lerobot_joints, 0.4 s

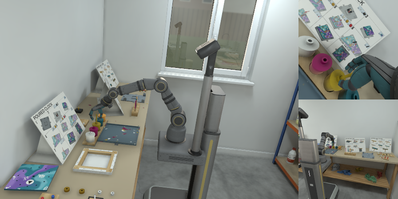R joints 1 26 7 85 -4 32 0, 611 57 921, 0 0 -100, 99 11 0, 33, tips 13 17 104, 17 62 106, 4 62 105. Torso joints 446. Base. Camera 225 1513 1625, 3 -94 -34, -99 -6 9
{"j1.pos": 1.5, "j2.pos": 26.2, "j3.pos": 7.4, "j4.pos": 84.8, "j5.pos": -3.8, "j6.pos": 32.0, "j7.pos": 0.5, "grip.pos": 41, "thumb_x.pos": 13.2, "thumb_y.pos": 16.7, "thumb_z.pos": 104.2, "index_x.pos": 17.3, "index_y.pos": 62.5, "index_z.pos": 105.6, "middle_x.pos": 3.8, "middle_y.pos": 62.4, "middle_z.pos": 105.1, "t1.pos": 446.4, "forward.pos": 0.0, "left.pos": 0.0, "turn_left.pos": 0.0}

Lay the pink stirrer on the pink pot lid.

{"j1.pos": 1.7, "j2.pos": 23.9, "j3.pos": 7.6, "j4.pos": 79.5, "j5.pos": -3.3, "j6.pos": 39.6, "j7.pos": 0.2, "grip.pos": 42, "thumb_x.pos": 13.2, "thumb_y.pos": 16.8, "thumb_z.pos": 104.2, "index_x.pos": 17.2, "index_y.pos": 62.2, "index_z.pos": 105.8, "middle_x.pos": 3.8, "middle_y.pos": 62.7, "middle_z.pos": 105.2, "t1.pos": 446.4, "forward.pos": 0.0, "left.pos": -0.2, "turn_left.pos": 0.0}
